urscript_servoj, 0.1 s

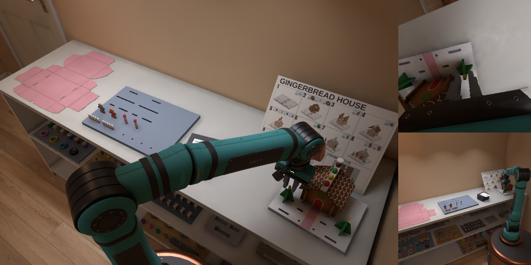R joints 48 -7 115 0 72 -24, 401 -380 90, 0 0 -100, 41 91 0, 18. Camera -227 -277 959, 66 21 -72, 25 -97 -5
servoj([0.8422, -0.1252, 1.9996, 0.0040, 1.2630, -0.4209])
rq_move(214)

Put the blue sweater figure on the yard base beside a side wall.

servoj([0.8125, -0.1474, 1.9695, 0.0037, 1.3155, -0.3821])
